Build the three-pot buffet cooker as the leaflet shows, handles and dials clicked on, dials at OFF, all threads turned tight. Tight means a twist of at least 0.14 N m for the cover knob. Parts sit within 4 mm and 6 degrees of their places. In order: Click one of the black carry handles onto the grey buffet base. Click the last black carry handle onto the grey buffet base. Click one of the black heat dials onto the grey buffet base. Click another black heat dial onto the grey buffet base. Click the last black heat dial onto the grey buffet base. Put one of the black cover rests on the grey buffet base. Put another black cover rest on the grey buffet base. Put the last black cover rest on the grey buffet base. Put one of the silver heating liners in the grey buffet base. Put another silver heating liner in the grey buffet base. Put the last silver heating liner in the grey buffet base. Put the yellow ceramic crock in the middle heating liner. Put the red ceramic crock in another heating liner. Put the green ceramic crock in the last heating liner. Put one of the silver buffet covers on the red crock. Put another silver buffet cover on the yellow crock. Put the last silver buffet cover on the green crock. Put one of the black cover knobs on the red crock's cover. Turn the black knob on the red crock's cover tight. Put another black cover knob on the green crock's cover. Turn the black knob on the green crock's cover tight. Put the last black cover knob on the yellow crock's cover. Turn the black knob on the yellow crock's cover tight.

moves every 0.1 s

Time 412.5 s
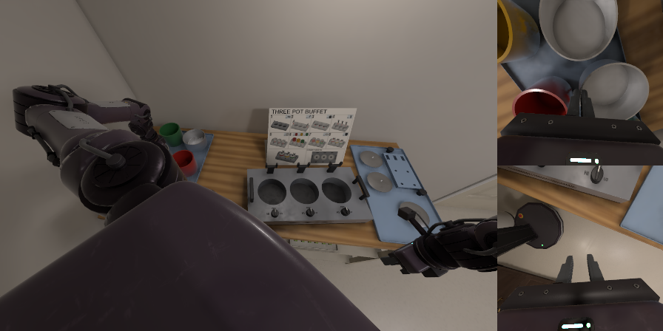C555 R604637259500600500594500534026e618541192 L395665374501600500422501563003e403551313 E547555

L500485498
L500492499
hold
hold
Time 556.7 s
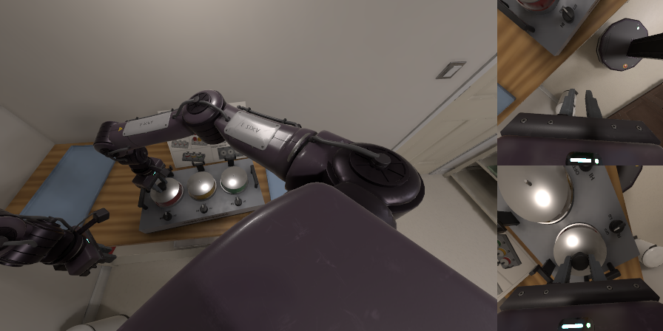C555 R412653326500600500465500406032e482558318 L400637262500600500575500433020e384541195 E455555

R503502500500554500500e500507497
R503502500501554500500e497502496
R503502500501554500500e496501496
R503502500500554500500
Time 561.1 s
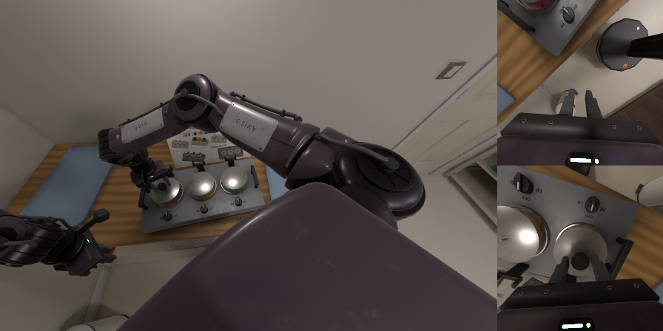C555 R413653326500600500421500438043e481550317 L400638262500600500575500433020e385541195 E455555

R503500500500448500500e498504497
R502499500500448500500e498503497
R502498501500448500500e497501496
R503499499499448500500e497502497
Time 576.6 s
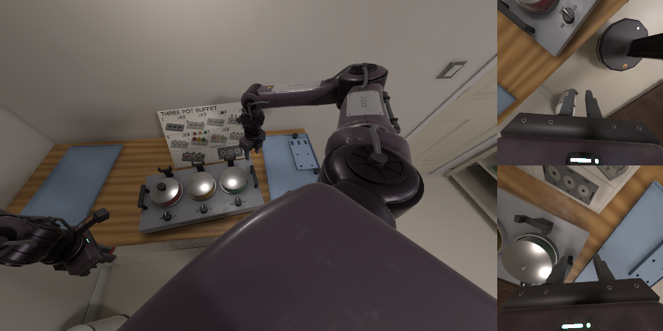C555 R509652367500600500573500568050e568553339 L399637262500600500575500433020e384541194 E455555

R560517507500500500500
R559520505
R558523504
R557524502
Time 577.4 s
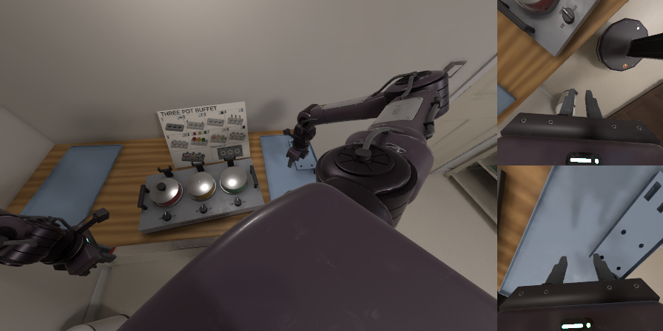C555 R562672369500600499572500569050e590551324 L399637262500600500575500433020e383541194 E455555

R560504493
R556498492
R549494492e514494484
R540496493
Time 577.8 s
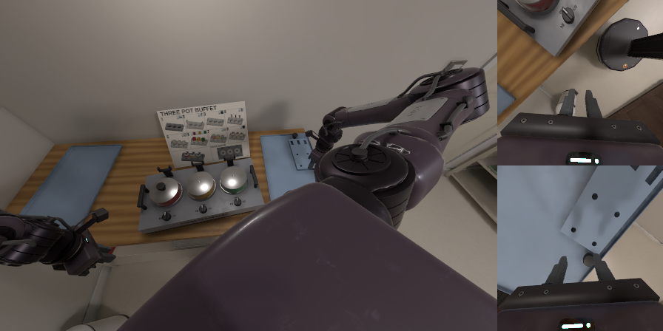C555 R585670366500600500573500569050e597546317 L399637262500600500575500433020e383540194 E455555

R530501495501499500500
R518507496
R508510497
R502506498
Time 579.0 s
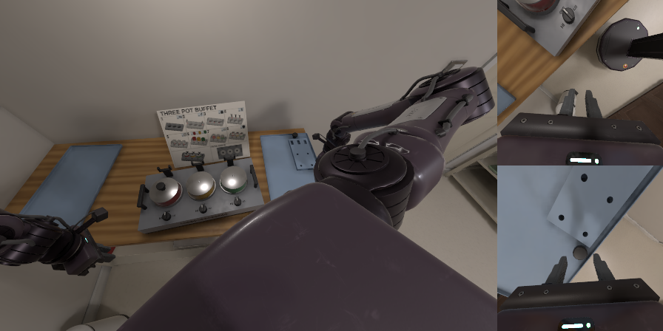C555 R592674365500600500572500570050e597546316 L399636262500600500575500433020e383540194 E455555

R499499499
hold
hold
R500507499
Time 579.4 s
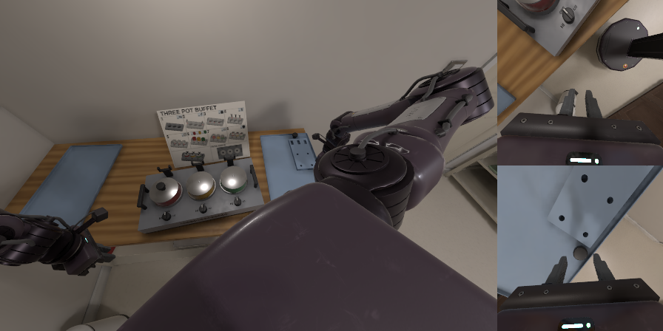C555 R592674365500600500572500569050e597546316 L399636262500600500575500433020e383540195 E455555

R500515499500499500500
R500515499
R500512499
R500508499
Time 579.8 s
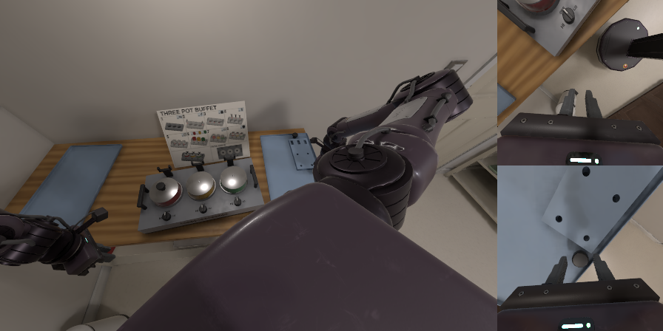C555 R592681365500600500571500570050e594549320 L399637262500600500575500433020e383540194 E455555

R501506498
hold
hold
hold
R500499499500500500460
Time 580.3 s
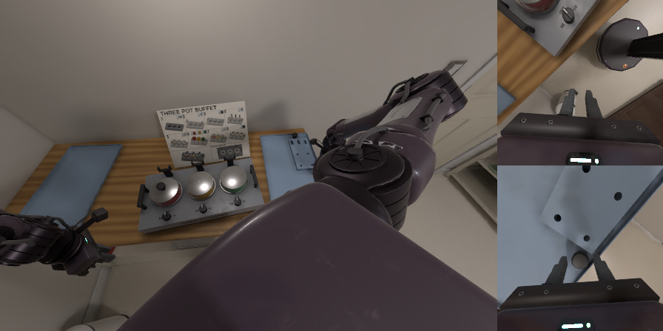C555 R592682365500600500571500570050e593550322 L399636262500600500575500433020e383540194 E455555

R500499499500500500460
R500499499500500500460
R500499498500500500460
R500499498500500500466
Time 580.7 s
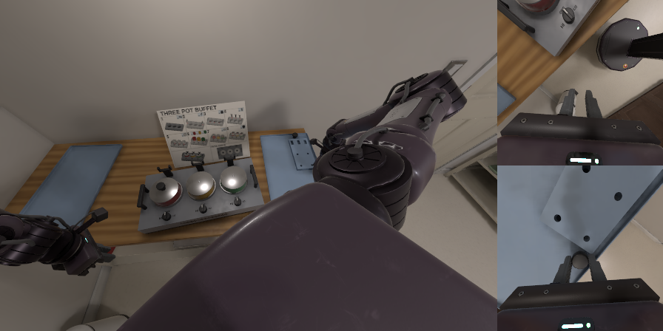C555 R592682365500600500571500570032e593550322 L399636262500600500575500433020e383540194 E455555

hold
R500495499
R500487499
R500480499
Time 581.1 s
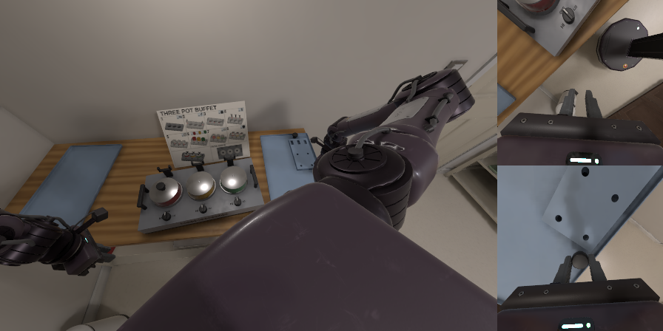C555 R592679365500600500571500570032e594549320 L399637262500600500575500433020e383540194 E455555

R500476498
R500477498
R499482499
R499489499
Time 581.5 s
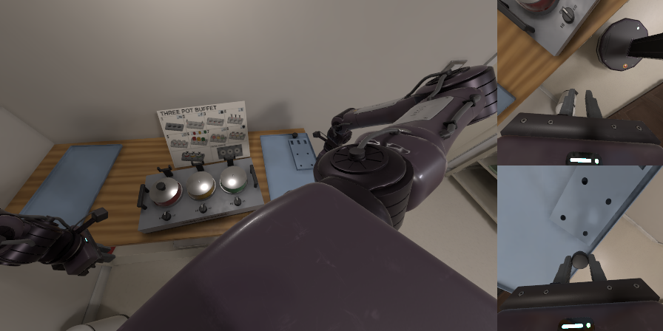C555 R592670365500600500571500570032e598544315 L399636262500600500575500433020e383540195 E455555

hold
hold
hold
hold
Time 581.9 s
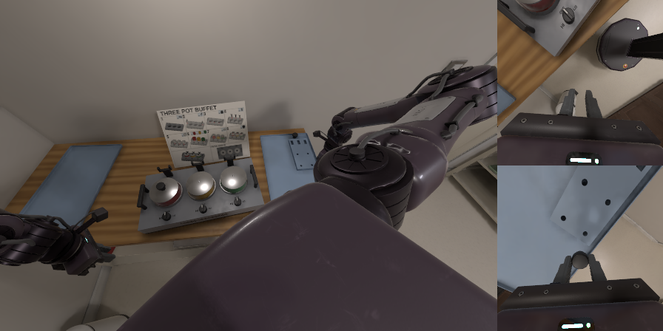C555 R592670365500600500571500570032e598544314 L399637262500600500575500433020e383540194 E455555

R494499501500495500500
R487498503500488500500
R479498506500479500500
R472497509500473500500
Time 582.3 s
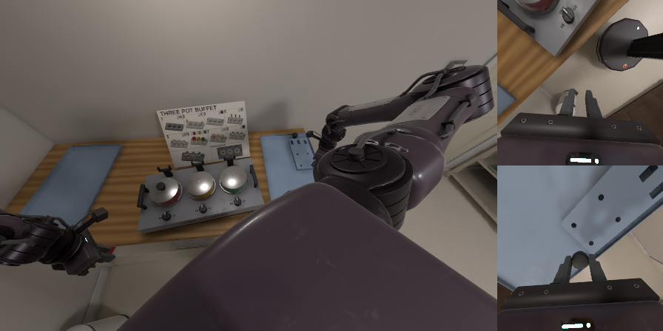C555 R585670368500600500552500585032e597545317 L399636262500600500575500433020e383540195 E455555

R467497510500468500500
R465496510501465500500
R463495508501464500500
R464494506500464500500
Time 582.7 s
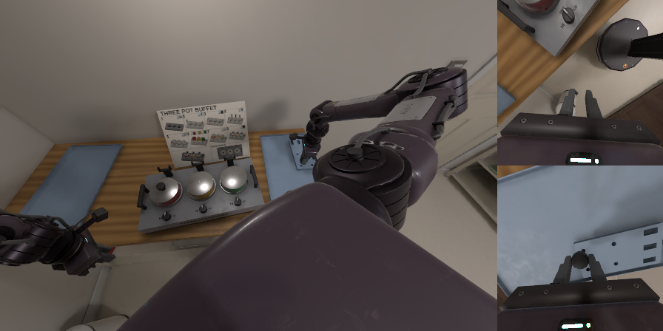C555 R569668372500600500501500600032e593547321 L399637262500600500575500433020e383540194 E455555

R464493505500464500500
R464493504500463500500
R465492502500463500500
R465490500500464500500
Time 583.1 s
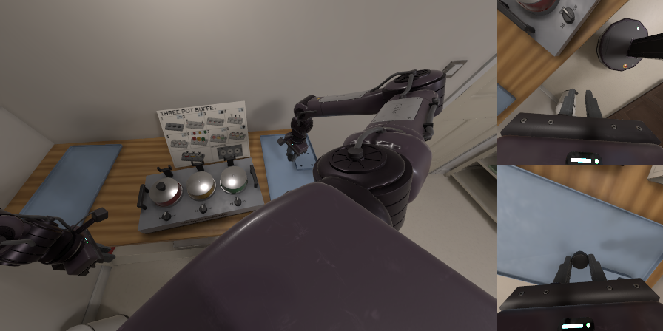C555 R553665374500600500446500584032e589551325 L399636262500600500575500433020e384540194 E455555

R466489499500464500500e489503511
R467488497500464500500e488502511
R466486495500464500500e488501510
R467486493500464500500
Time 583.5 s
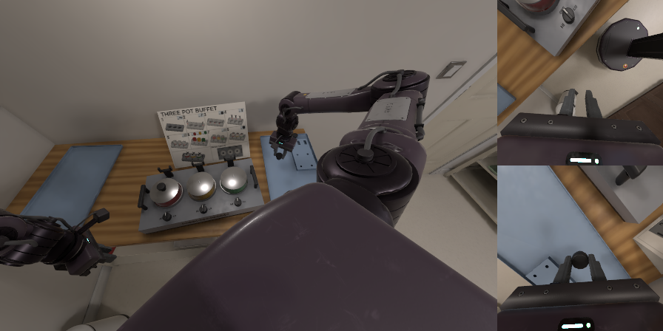C555 R538661373500600500409500542032e584553329 L399638262500600500575500433020e384541194 E455555

R467485492500463500500
R468484491500463500500
R468483489500464500500
R468482487500464500500
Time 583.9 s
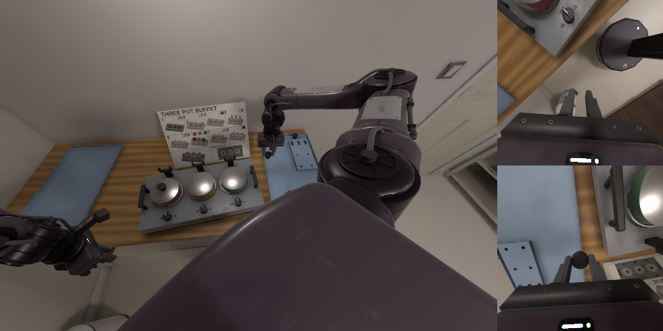C555 R523654369500600500401500487032e580553332 L399638262500600500575500433020e384541195 E455555

R469482485500464500500
R469481484500464500500
R470482482499464500500
R470482480499464500500e483497510
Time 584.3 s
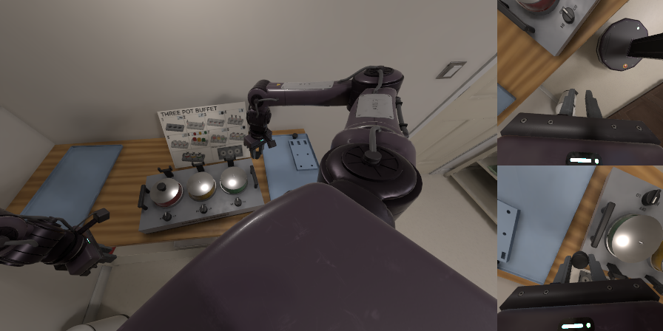C555 R509646363500600500424500435032e575554336 L399638262500600500575500433020e384541195 E455555

R470484479500464500500e481496510
R470485478500464500500
R471488475500464500500
R472490474500464501500e478497509
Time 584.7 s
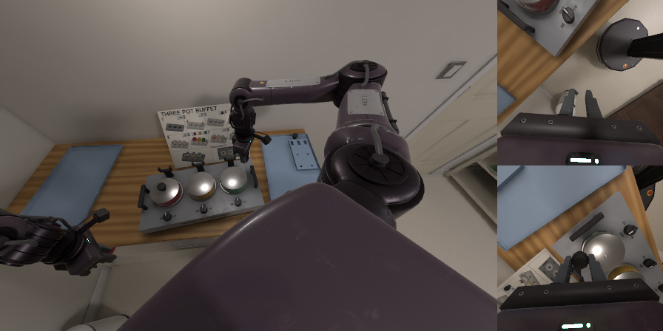C555 R496640353500600500471500404032e567552340 L399638262500600500575500433020e384541195 E455555

R474494475500467500500e475489510
R477499477500470500500e473488510
R481503480499475500500
R485507483499480500500
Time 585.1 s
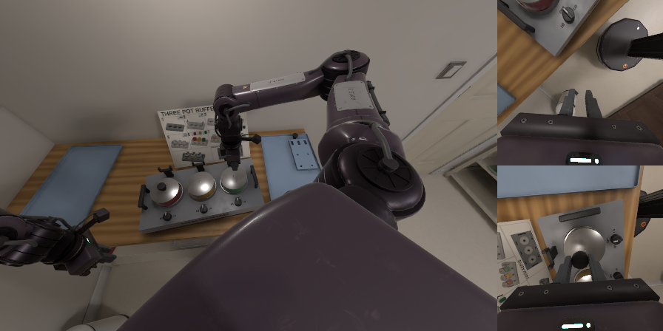C555 R486640344500600500514500401032e557549343 L399637262500600500575500433020e384541195 E455555

R491510489500487500500
R496511494500494501500
R499507496500498501500
hold
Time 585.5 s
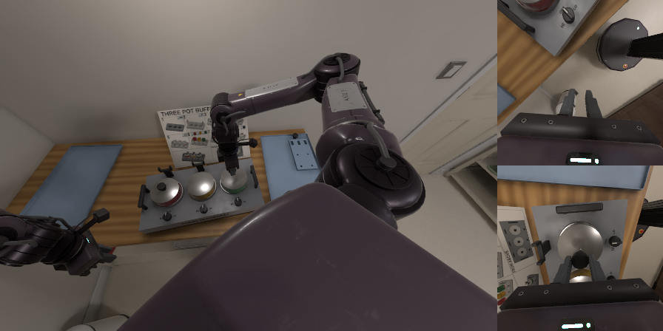C555 R484644341500600500523500403032e554550344 L399637262500600500575500433020e384541194 E455555

R501499499500500500500
hold
R500500499
R501505499
R503510499
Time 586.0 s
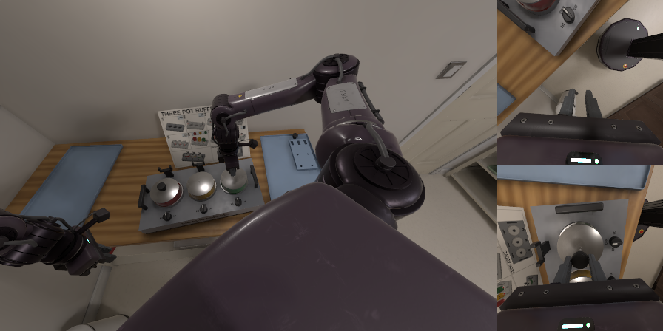C555 R485646341500600500523500403032e554551344 L399637262500600500575500433020e384541195 E455555

R503511499
R502509499
R500507499
R500506498
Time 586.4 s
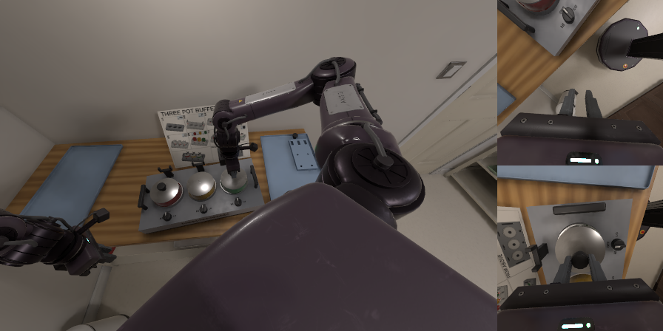C555 R485650341500600500523500403032e553552344 L399637262500600500575500433020e384541195 E455555

hold
R501500499
hold
hold
R500500499
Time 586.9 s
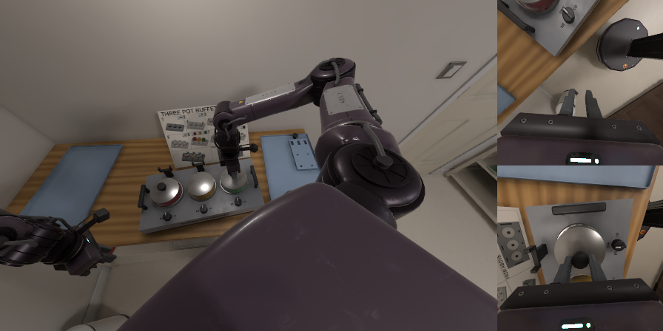C555 R485651341500600500523500403032e553553344 L399637262500600500575500433020e384541195 E455555

R500501499500503500500
R500501499500514500500
R501500499500528500500
R501500499500540500500
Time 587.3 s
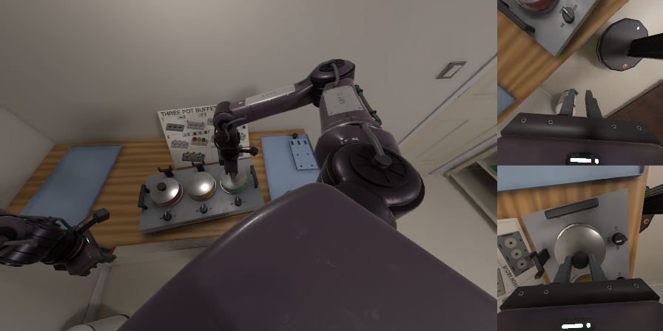C555 R485651342500600500500500400032e553554344 L399637262500600500575500433020e384541195 E455555

R501501499500549499500
R501501499500552500500e498504500
R501501499500553500500
R501501499500553500500
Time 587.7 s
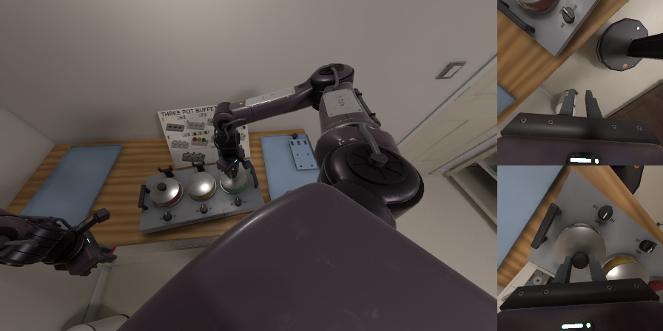C555 R485652342500600500430500429032e553556344 L399638262500600500575500433020e384541195 E455555

R501501499500553500500
R501501499500553500500e499504500
R501501499500553500500
R501501499500553500500
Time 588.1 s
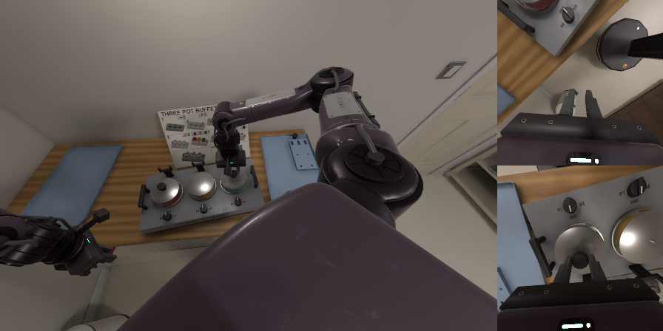C555 R485652342500600500400500503032e554558343 L399638262500600500575500433020e384541195 E455555

R501501499500553500500
R500501500500553500500e499503500
R500501500500553500500
R500501500501553500500
